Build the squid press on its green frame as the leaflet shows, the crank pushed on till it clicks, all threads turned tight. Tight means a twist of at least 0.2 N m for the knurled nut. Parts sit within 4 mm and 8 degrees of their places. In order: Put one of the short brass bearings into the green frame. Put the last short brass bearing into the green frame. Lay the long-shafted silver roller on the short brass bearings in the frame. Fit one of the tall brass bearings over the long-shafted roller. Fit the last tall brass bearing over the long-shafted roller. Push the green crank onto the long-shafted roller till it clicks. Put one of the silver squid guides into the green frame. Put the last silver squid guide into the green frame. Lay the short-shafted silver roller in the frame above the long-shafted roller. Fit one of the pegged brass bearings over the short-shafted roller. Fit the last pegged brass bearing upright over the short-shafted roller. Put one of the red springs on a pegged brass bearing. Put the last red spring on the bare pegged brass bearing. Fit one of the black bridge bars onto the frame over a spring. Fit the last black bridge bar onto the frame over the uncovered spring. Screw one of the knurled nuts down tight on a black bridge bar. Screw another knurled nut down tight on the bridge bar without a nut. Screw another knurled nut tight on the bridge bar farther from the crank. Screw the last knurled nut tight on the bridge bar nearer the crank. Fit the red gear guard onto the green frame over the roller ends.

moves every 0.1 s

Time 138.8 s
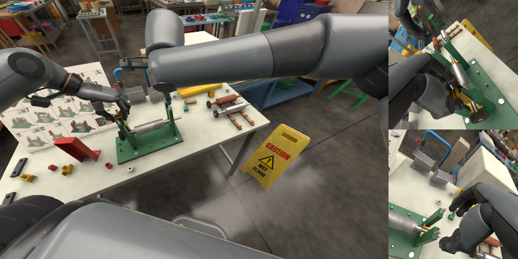C550 R478568347500600499478501598053t516512624i527580625m506581625r484581621e570514290 L433583333502600500410502457019t517472623i525437625m506436625r486441622e376551245 E514550

L500534499t501485496r500502499e500513494
L500529499
L500520500
L500513499
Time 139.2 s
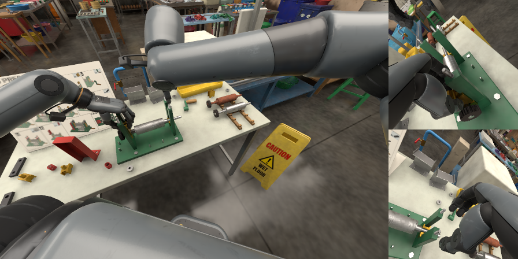C550 R478567347500600500478501598053t516512624i527580625m506581625r484581621e570514290 L434594333502600500410502457019t516472623i525437625m506436624r486441621e376554244 E514550

L500506499
hold
L499500500
hold
Lt502489497i499507498m500503499r500502499
Lt501496499i500502499m500501499r500501500
Lt500501500i500499500m500499500r500499500
Lt500501500i500499500m500499500r500499500
Lt500502500i500499500m500498500r500498500
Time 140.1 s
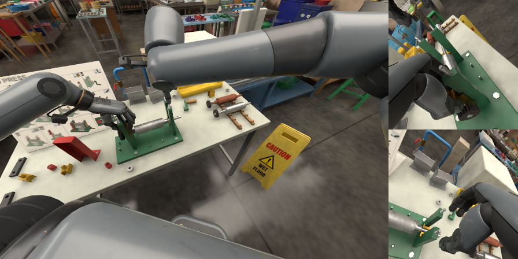C550 R478567347500600499478501598053t516512624i527580625m506581625r484581621e570514290 L433595333502600500410502457022t516473623i525435625m506434625r486440621e376554243 E514550

Lt500502500i500498500m500498500r500498500
Lt500505500i501493500m500495500r499493500
Lt500504500r499490500
Lt500502500i500496500
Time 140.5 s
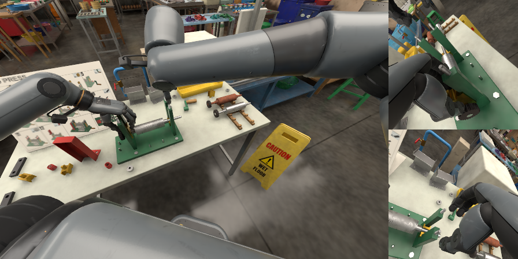C550 R478567347500600499478501598053t516512624i527580625m506581625r484581621e570514290 L433595333502600500410502457031t516477623i526430625m506430625r486433621e376554243 E514550

hold
L501499500
L501492500
L500482500
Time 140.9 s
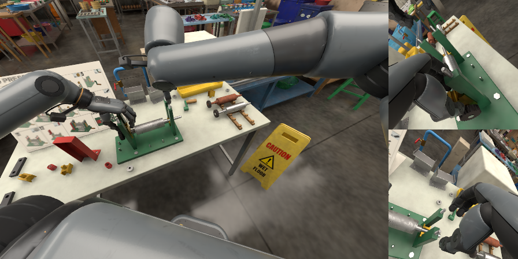C550 R478567347500600499478501598053t516512624i527580625m506581625r484581621e570514290 L433593333502600500410502457032t516478623i526429625m506429625r485429621e376554243 E514550

L499470501
L498461502e500495509
L497456506e500490514
L494455509500500501500e500486517
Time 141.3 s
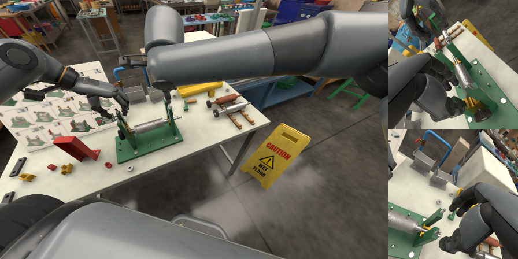C550 R478567347500600500478501598053t516512624i527580625m506581625r484581621e570514290 L432575335502600500410502457032t516478623i526429625m506429625r485429621e376552247 E514550

L492458513500500502500e501483518
L492466513500500502500e502483518
L495486510
L497505505
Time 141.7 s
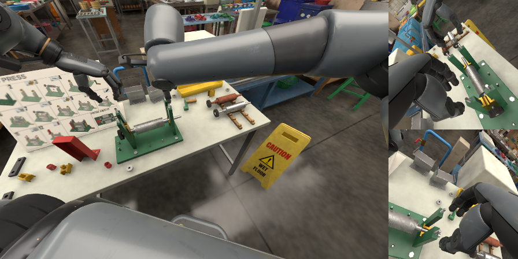C550 R478567347501600499478501598053t516512624i527580625m506581625r484581621e570513290 L430564339500600500410500457032t516478623i526429625m506429625r485429621e377545253 E514550

L498508501
L500504500
hold
hold
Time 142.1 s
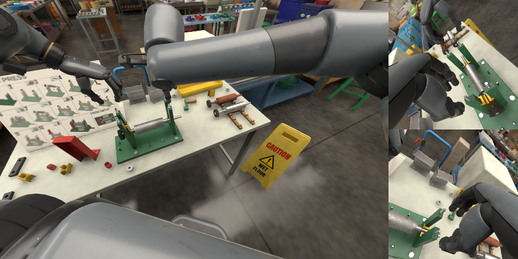C550 R478567347500600500478501598053t516512624i527580625m506581625r484581621e570513290 L429566340500600500410500457032t516478623i526429625m506429625r485429621e377546253 E514550

B501500502
B509500511
B523501529
L499501502 B537502548
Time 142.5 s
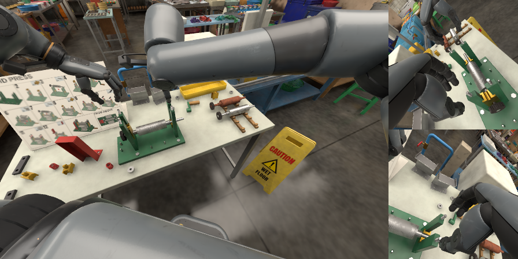C550 R478566347500600500478500598053t516512624i527580625m506581625r484581621e571514288 L429565340500600501410500457032t516478623i526429625m506429625r485429621e377546255 E514550

R499503505 B545503559
L498503503 B544503556
R498500500 B537502546
B524501529
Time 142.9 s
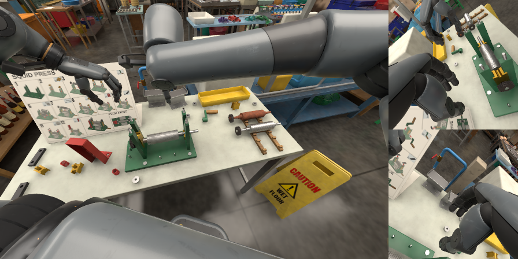C550 R478567347501600499478501598053t516512624i527580625m506581625r484581621e571513287 L429566339500600500410500457032t516478623i526429625m506429625r485429621e377546252 E514550

L501497496
R503498496 L502498498
L502498498
hold
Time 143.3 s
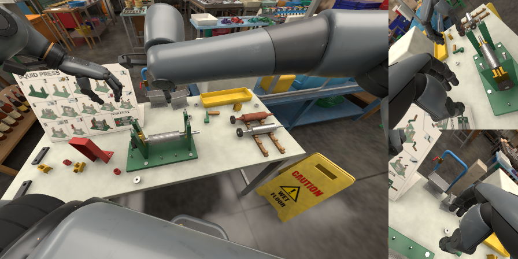C550 R478567347500600500478500598053t516512624i527580625m506581625r484581621e570513291 L429566340500600500410500457032t516478623i526429625m506429625r485429621e377546254 E514550

hold
hold
hold
R500499499
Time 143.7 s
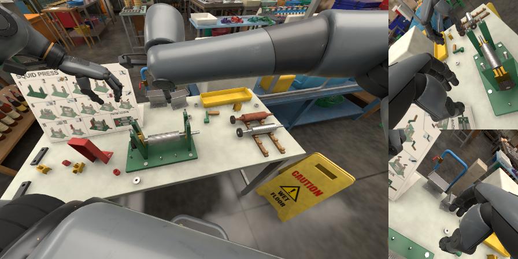C550 R478567347500600499478501598053t516512624i527580625m506581625r484581621e570513290 L429566339500600500410500457032t516478623i526429625m506429625r485429621e377546253 E514550

hold
L500500500
R503501502t500505500i500496500m500495500r500495500
R511504506i500495500
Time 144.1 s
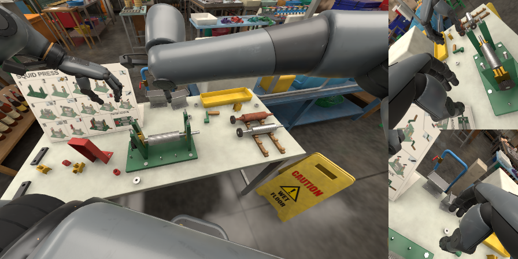C550 R479567347501600499478501598051t516513624i527580625m506580625r484580621e571514290 L429566339500600500410500457032t516478623i526429625m506429625r485429621e377546253 E514550

R522508511t500505500i500495500m500494500r500495500
R533512517500499500500t501500500i500499500m500499500
R541515522t501507499i500496500m500497499
R545517524t500502500i500499500m500499500e529511494
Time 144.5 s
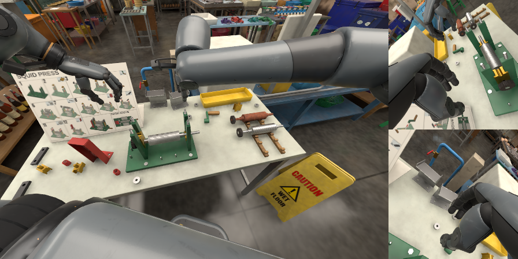C550 R494573355500600499477501597039t517519623i526574625m506575624r485575621e580518289 L429566339500600500410500457032t516478623i526429625m506429625r485429621e377546253 E514550

R546517524t500508499i500496499m500497499e527510493
R546518524500499500500t500499500i500501500m500500501e525512493 L500500500
R546518524m500501500e523513493
R546517525m500501500e520512493
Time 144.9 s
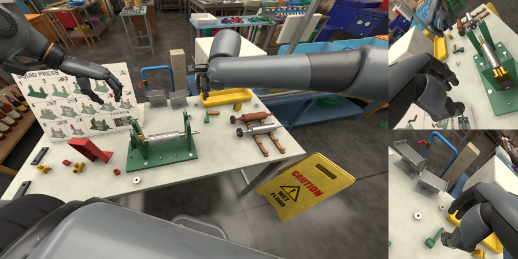C550 R514580366500600499476501597038t517520623i526574624m506574625r485575621e591523286 L429566340500600500410500457032t516478623i526429625m506429625r485429621e377546253 E514550

R545516525
R545517524500499500500
R546517525
R547517525
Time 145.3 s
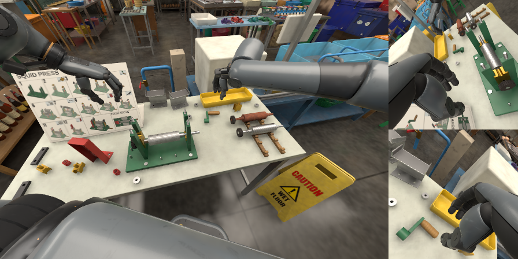C550 R534588377500600499475501597039t517519623i526574624m506574624r485575621e597528284 L429566340500600500410500457032t516478623i526429625m506429625r485429621e377546253 E514550

R546517525501499500500e508510497
R545517524
R545517523
R544517523
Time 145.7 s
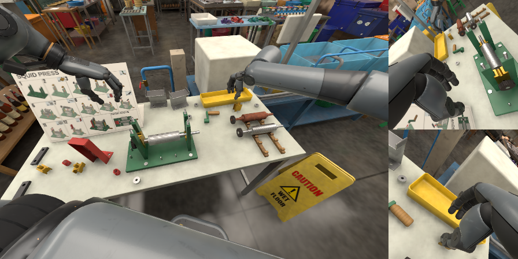C550 R553595387500600499474500597039t517519623i526574624m506574624r485575621e600534283 L429566340500600500410500457032t516478623i526429625m506429625r485429621e377546253 E514550

R537514520500499500500
R527510515
R517506509
R508503504
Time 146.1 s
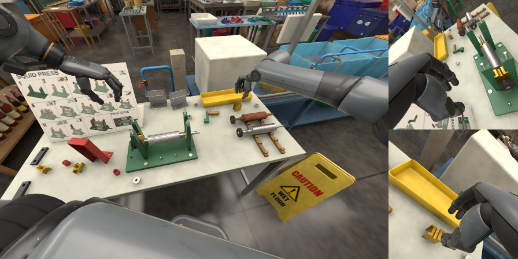C550 R564599393500600499473501596039t517519623i526574624m506574624r485575621e599539285 L429566339500600500410500457032t516478623i526429625m506429625r485429621e377546253 E514550

hold
hold
R499507499500499499500
R499515498
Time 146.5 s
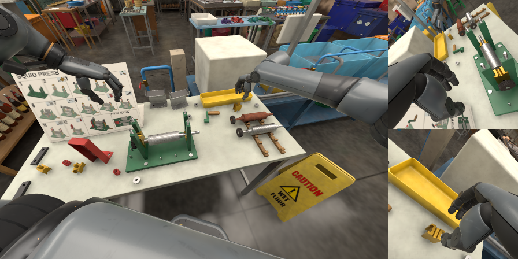C550 R564600393500600499472501596039t517519623i526574624m506574624r485575621e599540285 L429566340500600500410500457032t516478623i526429625m506429625r485429621e377546253 E514550

R499525498500498500500
R500530498500498500500e499510501
R500528499
R500522500
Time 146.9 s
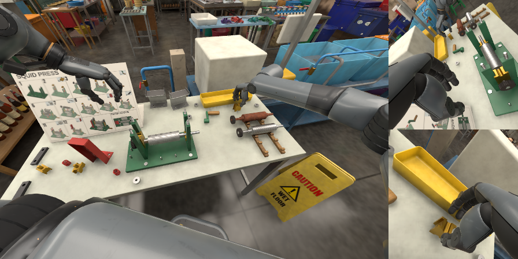C550 R563613392501600499470501595039t517519623i526575624m506574624r485575621e598544286 L429566339500600500410500457032t516478623i526429625m506429625r485429621e377546253 E514550

R500517499
R500512499
R501507500
hold
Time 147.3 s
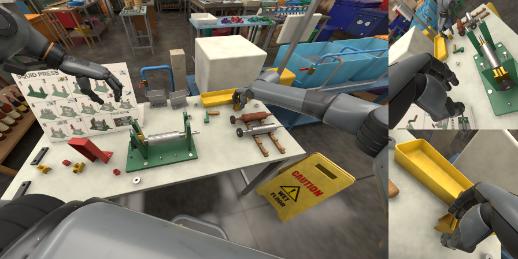C550 R564617392501600499470501596039t517519623i526575624m506574624r485575621e598547286 L429566340500600500410500457032t516478623i526429625m506429625r485429621e377546253 E514550

hold
Rt500502500i500498500m500497500r500497500
Rt500508500i499492500m500492500r501491500
Rt500511500i499489500m500489500r501488500
Rt500501500i500499500m500499500r500495500
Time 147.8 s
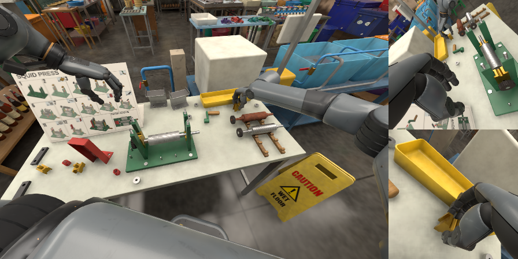C550 R564617392501600499470501596025t517526623i525568625m506567625r486567621e598547286 L429566340500600500410500457032t516478623i526429625m506429625r485429621e377546253 E514550

Rt500508498i500496499m500498499r500496500
Rt501516495i499491497m500495498
Rt502522494i499487497m500492498
Ri499489497r500498500
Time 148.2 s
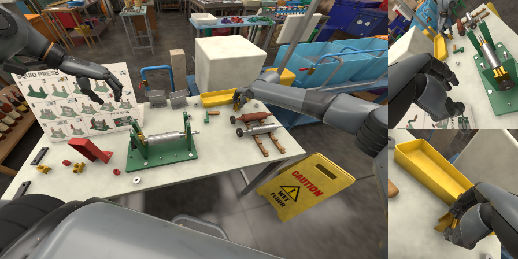C550 R564617392501600499470501596019t517530622i525565624m506566624r486564621e598547286 L429566340500600500410500457032t516478623i526429625m506429625r485429621e377546253 E514550

Ri499489497m500493498r500498500
Rt502519494i499488496r500498500
hold
hold
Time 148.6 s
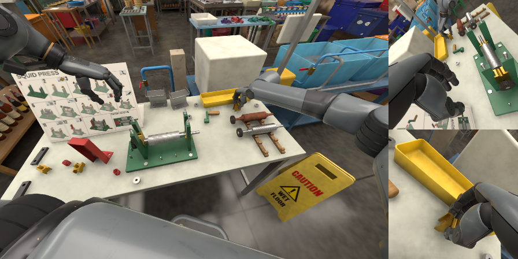C550 R564617392501600499470501596018t516531623i525565624m506566624r486561621e598547286 L429566340500600500410500457032t516478623i526429625m506429625r485429621e377546253 E514550

hold
hold
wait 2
R499490499
R496480496500499500500
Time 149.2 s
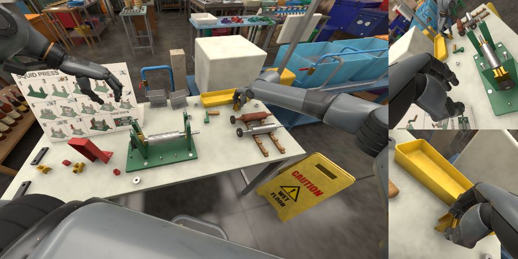C550 R564616392501600499470501596018t516531623i525565624m506566625r486561621e598546286 L429566339500600500410500457032t516478623i526429625m506429625r485429621e377546253 E514550

R488472489500493500500
R480471481500486500500
R474471477500483500500t504519494m500492497e509484492
R470473474500481500500e508485492
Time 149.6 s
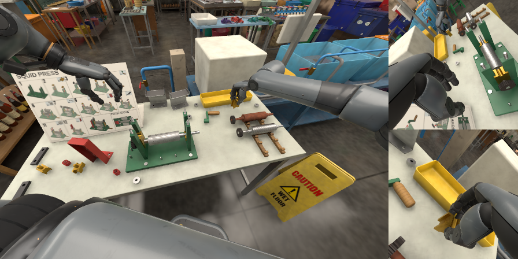C550 R556605385501600500455501589018t516531623i525565624m506566625r486561621e602540283 L429566340500600500410500457032t516478623i526429625m506429625r485429621e377546253 E514550

R468474472500480500500e507488493
R469474472500481500500e506489493
R470475472499481500500e504490494
R469475471499480500500
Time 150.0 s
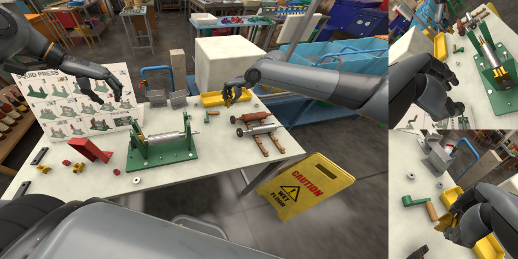C550 R545596375501600500435501576018t517531623i525565624m506566624r486561621e605536280 L429566340500600500410500457032t516478623i526429625m506429625r485429621e377546253 E514550

R469474472499481501500
R469475472499481501500
R468475472500481500500
R468475472500480500500
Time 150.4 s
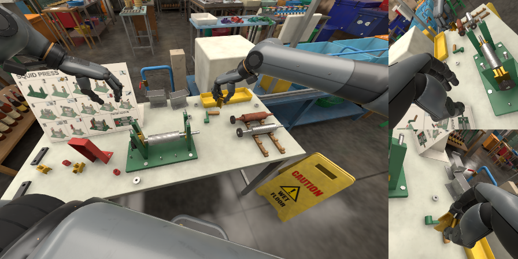C550 R530584361501600500414501551018t517531623i525565624m506566624r486561621e605533279 L429566340500600500410500457032t516478623i526429625m506429625r485429621e377546253 E514550

R468475472499481500500e493493504
R469474472499481500500e491491505
R469474472500481500500e490492506
R469475472500481501500e488494508
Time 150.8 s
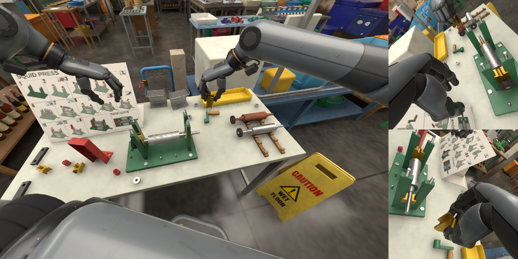C550 R516573349501600500403501524018t517531623i525565624m506566624r486561621e601530281 L429566339500600500410500457032t516478623i526429625m506429625r485429621e377546253 E514550

R470475472499481501500e486494509
R470476473499481500500e484493509
R470477473500481500500
R472482474500482500500
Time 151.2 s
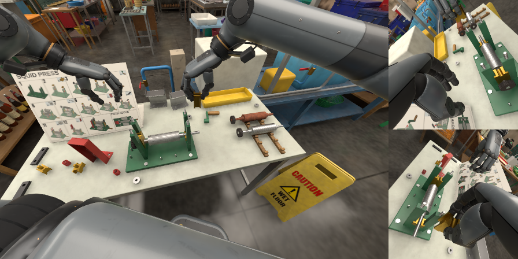C550 R503563337501600500400501496018t517531623i525565624m506566624r486561621e595527285 L429566339500600500410500457032t516478623i526429625m506429625r485429621e377546253 E514550

R477497478499485500500
R482512483499489500500
R490520491500494500500
R496519497
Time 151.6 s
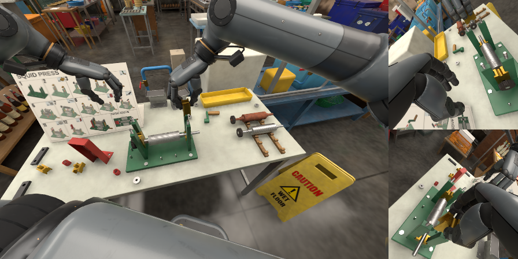C550 R495566330501600500402501479018t517531623i525565624m506566624r486561621e590530288 L429566339500600500410500457032t516478623i526429625m506429625r485429621e377546253 E514550

R500512499e501502500
hold
hold
hold
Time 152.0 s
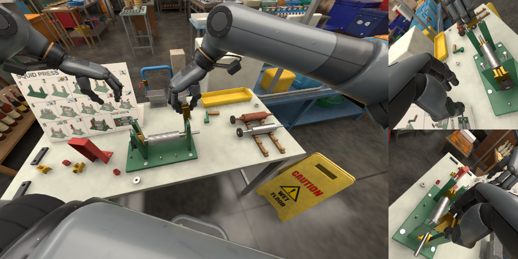C550 R495569330501600500402501479018t517531623i525565624m506566624r486561621e591530288 L429566340500600500410500457032t516478623i526429625m506429625r485429621e377546253 E514550

R501502499500500502500
R501505499501501502500
R501506499
R501506500
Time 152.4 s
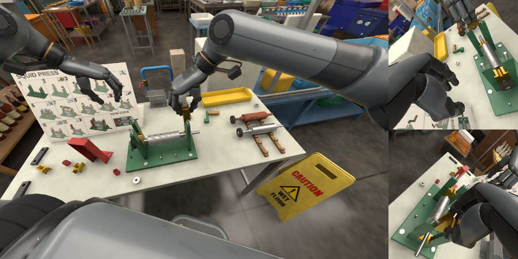C550 R495572330499600501402499480018t517531623i525565624m506566624r486561621e592531288 L429566340500600500410500457032t516478623i526429625m506429625r485429621e377546253 E514550

R500505500
R500504499
R500502499
hold
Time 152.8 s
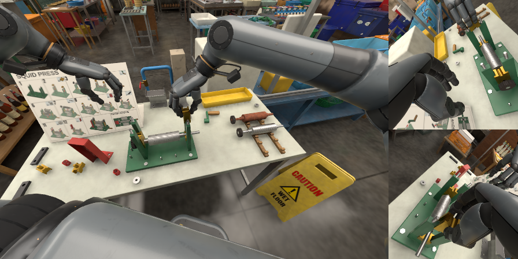C550 R495573330499600501402499480018t517531623i525565624m506566624r486561621e592532288 L429566339500600500410500457032t516478623i526429625m506429625r485429621e377546253 E514550

hold
R500508500
R500518500
R500529500
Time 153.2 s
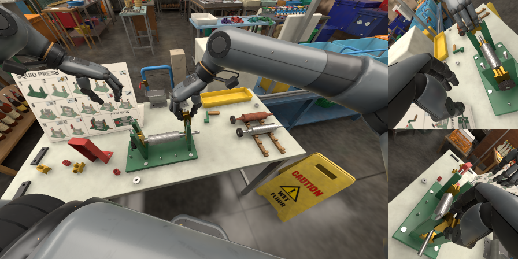C550 R495577330499600501402500480018t517531623i525565624m506566624r486561621e593534288 L429566340500600500410500457032t516478623i526429625m506429625r485429621e377546253 E514550

R500534499e502513501
R501534499e503513500
R501529499i499489497m500492497r500496499e502510500
R500520500
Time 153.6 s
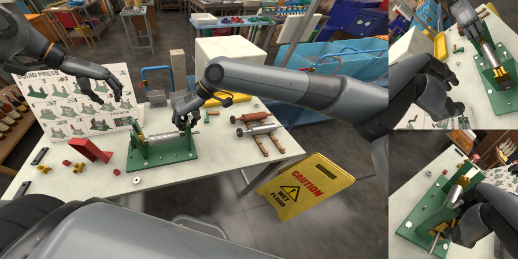C550 R495593330499600501402499480018t517531623i525565624m506566624r486561621e593540289 L429566340500600500410500457032t516478623i526429625m506429625r485429621e377546253 E514550

R500512500
R501505500r500499499
hold
R501500500
Rr500497499
Rt503515496i499491498m500494498r500498499
Rt501505498i500497499m500498499r500499500
Rt500499500i500501500m500501500r500501500
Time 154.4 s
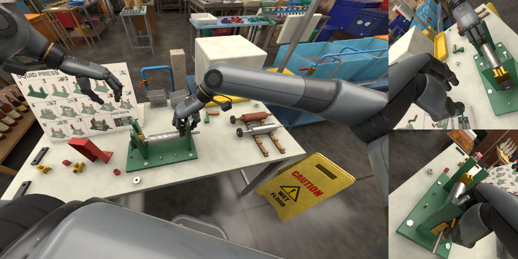C550 R495595330499600501402499480019t517530623i525566625m506566624r486561621e593541289 L429566340500600500410500457032t516478623i526429625m506429625r485429621e377546253 E514550

Rt500499500i500501500m500501500r500502500
Rt500499500i500502500m500502500r500502500
Rt500498500i500502500m500502500r500503500
Rt500496500i500504500m500504500r500504500
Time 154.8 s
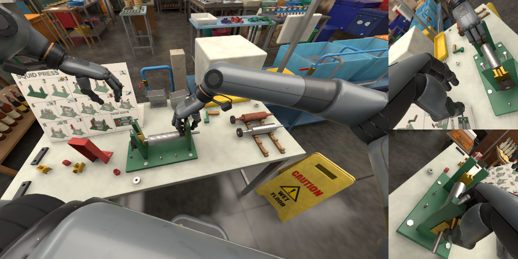C550 R496595330499600501402499480024t517528623i525569625m506569625r486564621e593541289 L429566340500600500410500457032t516478623i526429625m506429625r485429621e377546253 E514550

Rt500497500i500503500m500503500
Rt500497500i500501500m500501500r499506500
Rt500497500
R500499500
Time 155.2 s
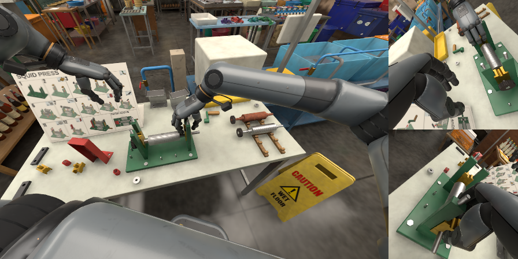C550 R496595330499600501402499480030t517524623i526570625m506571625r485570621e593541289 L429566340500600500410500457032t516478623i526429625m506429625r485429621e377546253 E514550

R500490500t500498501
R500479500i500501500
R500465500
R500455500e497480499
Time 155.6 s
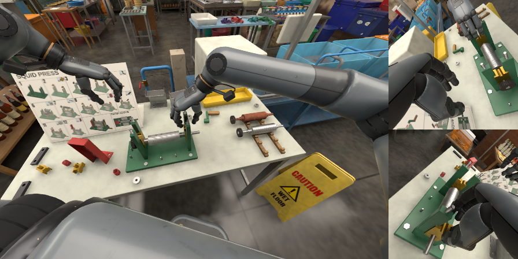C550 R496584330499600501402499480032t517522624i526571625m506571625r485571621e593538288 L429566340500600500410500457032t516478623i526429625m506429625r485429621e377546253 E514550

R500449500e497478498
R501450502t500498500i500502500m500503500r500503500e496479498
R505463508500505500500t500496500i500504500m500505500r500505500e499484497
R508479513500511501500e504489495
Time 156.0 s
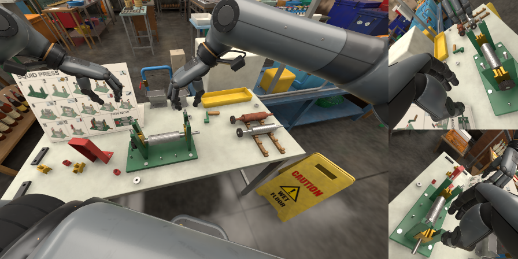C550 R497566332499600501401499485038t517520624i526574625m506574625r485575621e592530288 L429566340500600500410500457032t516478623i526429625m506429625r485429621e377546253 E514550

R510495515499515500500e506492494
R510504516499517500500
R511509517500518500500
R511513518500518500500
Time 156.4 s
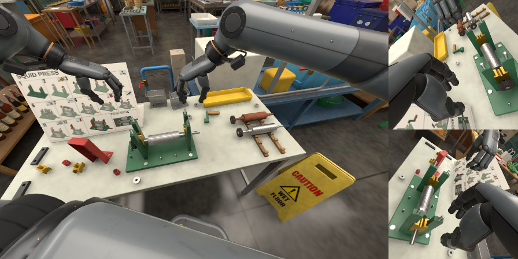C550 R501567338499600501400499507040t517519624i526575625m506576625r485576621e595527285 L429566339500600500410500457032t516478623i526429625m506429625r485429621e377546253 E514550

R512514519500519500500
R512514519500518500500
R512514519500518500500
R512515519500519500500e503494496
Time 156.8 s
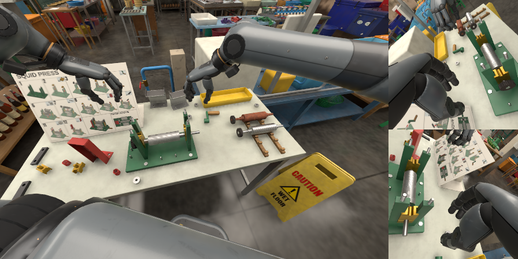C550 R506574348500600500407500537040t517519624i526575625m506576625r485576621e598527283 L429566340500600500410500457032t516478623i526429625m506429625r485429621e377546253 E514550

R512514519500519500500
R512514519500518500500
R511514518500518500500
R512514519501518500500
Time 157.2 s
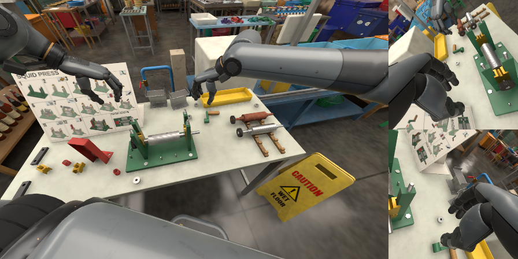C550 R512580356500600500421500562040t517519624i526575625m506576625r485576621e598526282 L429566340500600500410500457032t516478623i526429625m506429625r485429621e377546253 E514550

R512514519501518500500
R511514519500518500500
R511514519500518500500
R512514519500519500500e494499504
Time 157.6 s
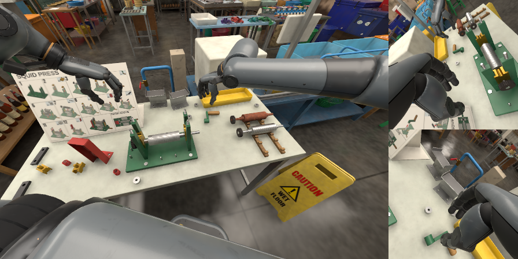C550 R517586364500600500441500580040t517519624i526575625m506576625r485576621e597526283 L429566340500600500410500457032t516478623i526429625m506429625r485429621e377546253 E514550

R512515518500519500500
R512514518500518500500
R512514519500518500500
R512514519500518500500
